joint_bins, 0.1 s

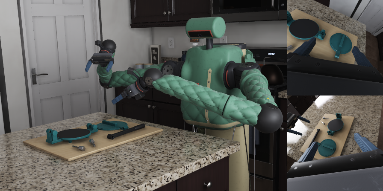R joints 15 80 18 139 -98 66 27, 580 -379 1205, 78 35 -51, 42 -91 2, 110. L joints 76 37 -66 115 -83 50 -9, 695 -88 1094, 8 -86 -51, -99 -12 5, 110. Torso joints 588. Base. Camera 1943 1149 1427, -74 -65 -18, -66 75 -4

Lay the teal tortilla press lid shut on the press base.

128 128 128 128 128 128 128 255 133 122 119 126 127 125 127 255 128 128 128 128
